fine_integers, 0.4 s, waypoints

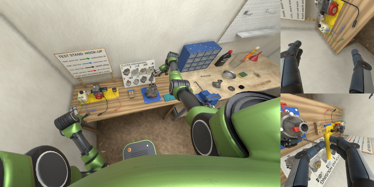R 699 -277 1142, -3 81 -59, -2 59 81, 9, tips 0 -13 145, 12 13 147, -12 13 147. L 424 385 1148, 69 33 -65, -58 -28 -76, 126, tips 0 75 145, 12 -74 147, -12 -74 147. Base. Head -12 58. Camera 101 -14 1834, 52 -11 -85, -21 -98 0
69853,-27729,114166,531,-27906,-14149,905,0,-1280,14495,1152,1331,14657,-1151,1338,14691,42411,38474,114814,-19824,12484,-5799,12610,0,7518,14543,1152,-7407,14654,-1152,-7406,14655,0,0,0,-2080,10137

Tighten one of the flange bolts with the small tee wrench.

69853,-26922,113906,-7700,-29320,-14866,0,0,1167,13047,1151,-918,13595,-1152,-1000,13549,42496,38453,114799,-19834,12487,-5803,12610,0,7519,14542,1151,-7410,14652,-1151,-7410,14652,15,5,0,-2085,10136
